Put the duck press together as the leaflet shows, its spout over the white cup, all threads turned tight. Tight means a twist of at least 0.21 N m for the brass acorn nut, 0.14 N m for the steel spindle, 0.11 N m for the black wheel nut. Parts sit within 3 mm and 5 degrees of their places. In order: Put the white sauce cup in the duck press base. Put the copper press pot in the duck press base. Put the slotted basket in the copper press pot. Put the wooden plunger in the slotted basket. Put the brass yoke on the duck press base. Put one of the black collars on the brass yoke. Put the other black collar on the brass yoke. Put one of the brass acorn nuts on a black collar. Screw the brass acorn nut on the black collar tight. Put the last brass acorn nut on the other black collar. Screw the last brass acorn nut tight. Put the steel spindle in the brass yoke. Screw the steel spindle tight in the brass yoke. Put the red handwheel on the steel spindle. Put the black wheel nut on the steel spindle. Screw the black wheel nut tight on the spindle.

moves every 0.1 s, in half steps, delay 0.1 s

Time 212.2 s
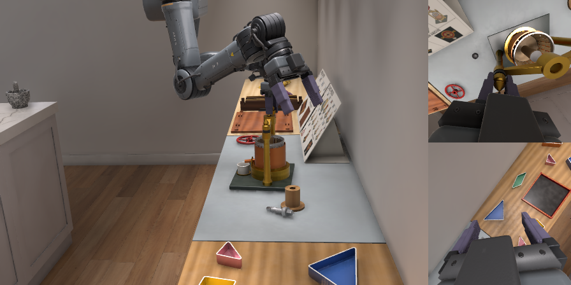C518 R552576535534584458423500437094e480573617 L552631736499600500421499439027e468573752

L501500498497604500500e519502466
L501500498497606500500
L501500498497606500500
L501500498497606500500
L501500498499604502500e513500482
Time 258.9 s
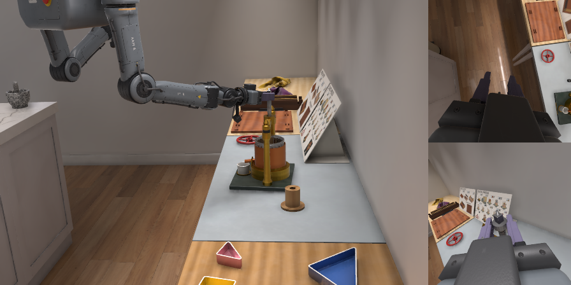C518 R548607711578515560561501421031e437575623 L400576821523584549590500456040e351573722

R500508500
R502508501
R502508501
R500508500
R500510500
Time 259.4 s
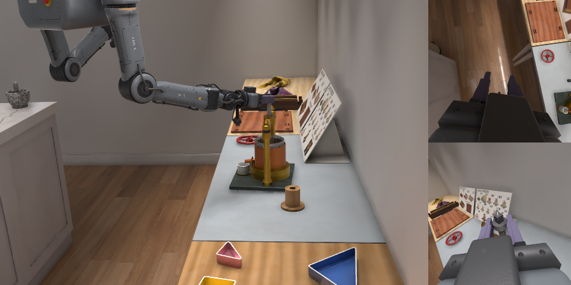C518 R548610711578515561561501421031e437575624 L400576821523584549590500456040e351573722

R500510500500500500512
hold
hold
hold
R500502500497500503500
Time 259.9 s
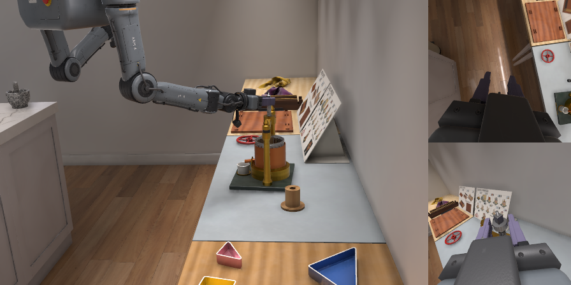C518 R548611711578515560561500421043e438575624 L400576821523584549590500456040e351573722

R500504500490500512500
R500502500480500523500
R500502500478500529500
R500502500478500529500
R500502500478500529500
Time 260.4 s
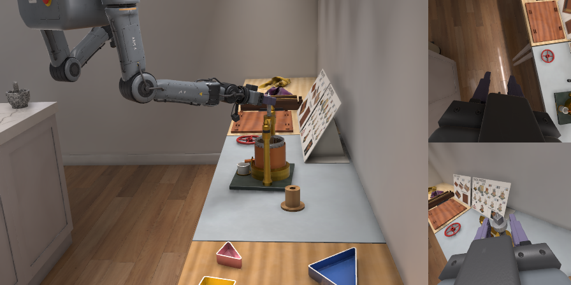C518 R548612711574537557561500421043e438575625 L400576821523584549590500456040e351573722

R500502500477500530500
R498502499477500530500
R500500500478500529500
R500502500477500530500
R500502500477500530500
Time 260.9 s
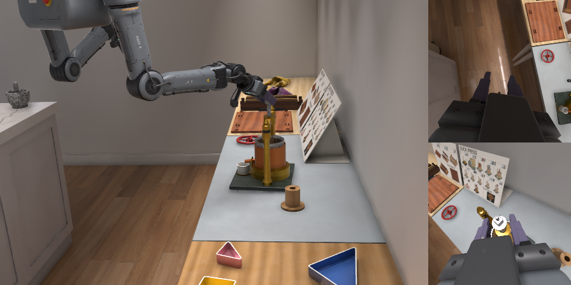C518 R548612711559567546561500421043e446573630 L400576821523584549590500456040e351573722

R498502499477500530500
R498502499477500530500
R500500500478500529500
R500500500477500527500
R498502499475500529500
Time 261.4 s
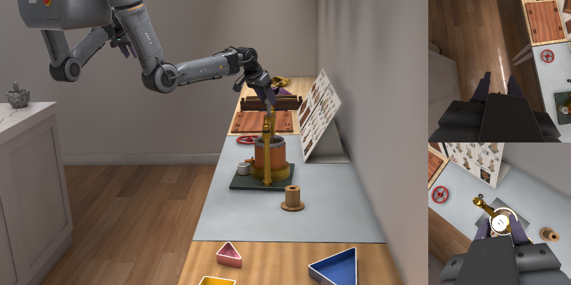C518 R548613711537588529561500421043e458569640 L400576821523584549590500457040e351573722

R500500497477502530500
R500500497478502529500
R498500499478500529500
R497500500477500530500
R500500500478500529500
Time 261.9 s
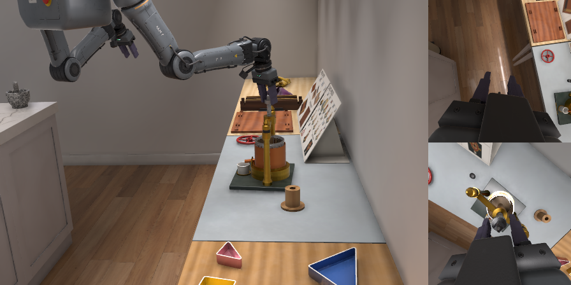C518 R548613710511599508561500421043e472558651 L400576821523584549590500457040e351573722

R500500500487500518500
hold
hold
hold
hold
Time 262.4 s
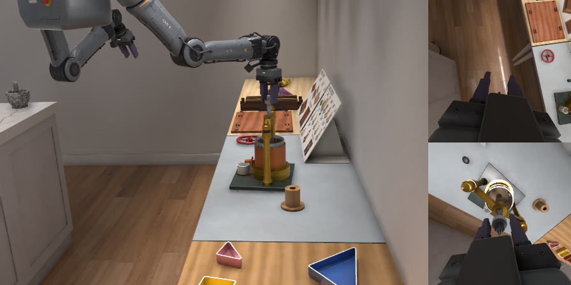C518 R547613710500600500561500420043e476554654 L400576821523584549590500456040e351573722

hold
R500500500500460500500
R500500500500422500500
R501498498500410500500
R500500500500410500500
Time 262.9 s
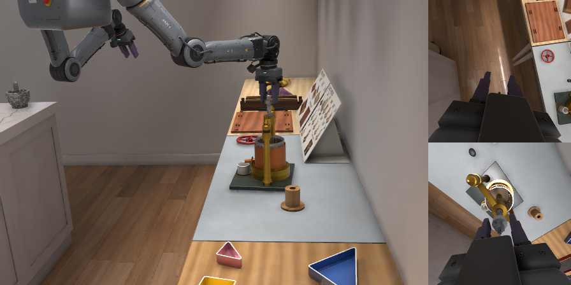C518 R547613710500600500586500449043e477554653 L400576821523584549590500456040e351573722

R500500500500410500500
R500500500500410500500
R500500500500410500500
R500500500500410500500
R500500500500410500500
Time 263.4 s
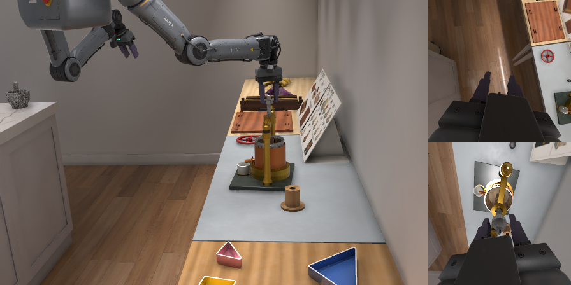C518 R547613710501600500594500533043e482551652 L400576821523584549590500456040e351573722

R500500500500410500500
R500500500500410500500
R499500502502416501500
R498500499500450503500e510490501
R500498500499484502500
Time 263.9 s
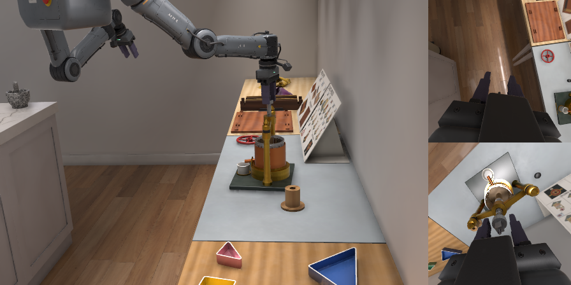C518 R547613710501600500541499591043e487547652 L400576821524584549590500456040e351573722

R497500500500498500500
hold
hold
R502500501500502500460
R502500501500500500460
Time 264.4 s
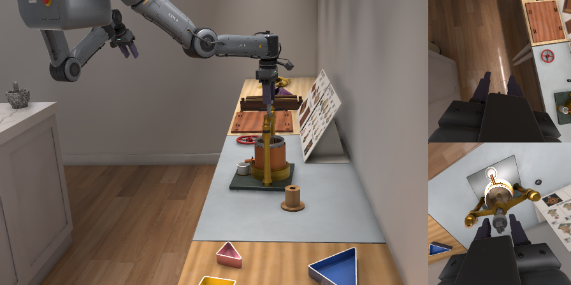C518 R547613710500600500538500592043e487547652 L400576821523584549590500456040e351573722

R500500500500500500460
hold
hold
R500500500500500500469
R500500500500508500500
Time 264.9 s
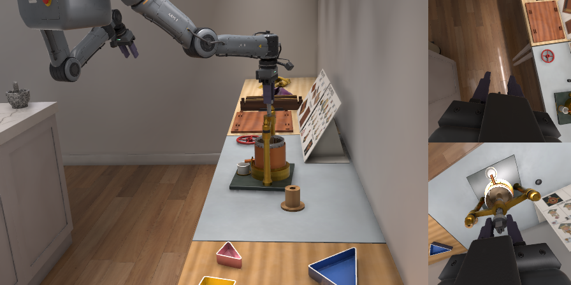C518 R547613710500600500538500592031e487547652 L400576821523584549590500456040e351573722

R502500501500544500500
R502502501500582500500
R502502501500600500500
R502502501500604500500
R502502501500604500500
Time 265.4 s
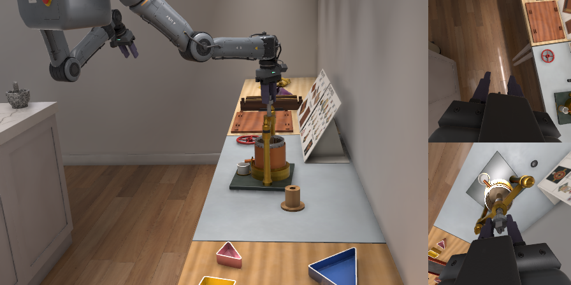C518 R547613710500600500585500553031e481551652 L399576821523584549590500456040e351573722

R502502501500606500500
R502502501501606498500
R502502501501604498500
R502502501501604498500
R502502501501604498500
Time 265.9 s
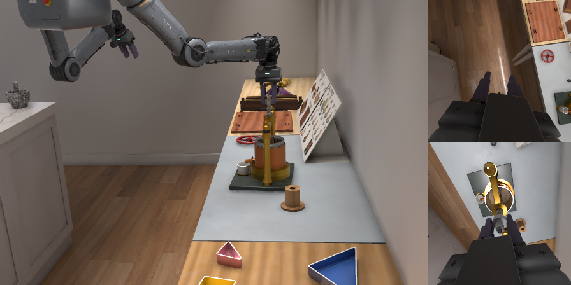C518 R547614710500600500591500458031e477554653 L400576821523584549590500457040e351573722

R502502501501604498500
R502502501501604498500
R502502501500606500500
R502502501500606500500
R502502501501604498500
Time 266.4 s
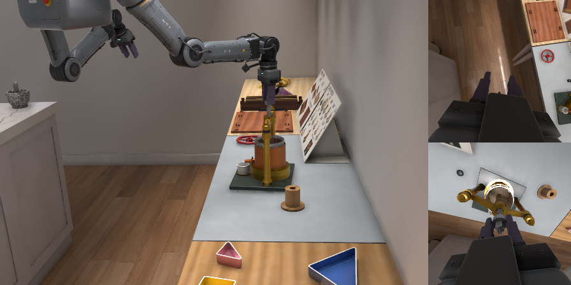C518 R547614710500600500515500401031e475553656 L400576821523584549590500457040e351573722

R503502500501604498500
R503502500500604500500
R503502500500604500500
R503502500500606500500
R503502500500606500500
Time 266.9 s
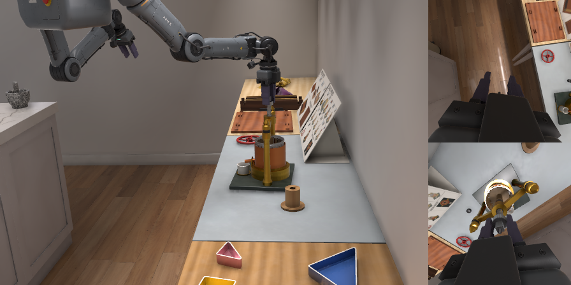C518 R547614710500600500433500426031e476550661 L399576821523584549590500457040e351573722

R503502500500604500500
R503502500500604500500
R503502500500604500500
R503502500500604500500
R501502498500606500500
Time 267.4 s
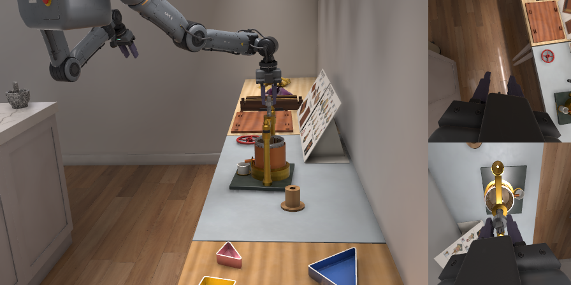C518 R547615710500600500401500516031e478541670 L400576821523584549590500457040e351573722

R501502498500606500500
R501502498500604500500
R500502500500596500512
R500502500500560500500
hold
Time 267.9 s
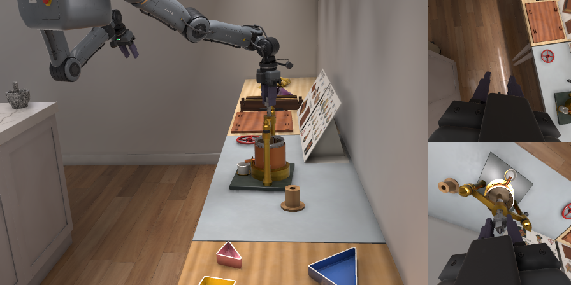C518 R547615710500600500463500593031e480533675 L400576821523584549590500456040e351573722

R500500500500502500500
hold
hold
hold
hold
R502500501500456500500e492516493
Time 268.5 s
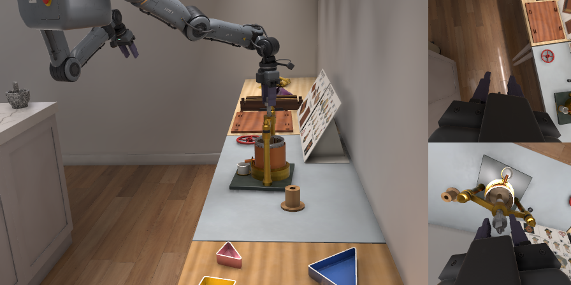C518 R547615710500600500466500594043e480533675 L400576821523584549590500456040e351573722

R502500501500412500500
R498502499500396500500
R500500500500396500500
R500502500500396500500
R500500500500396500500e489536472
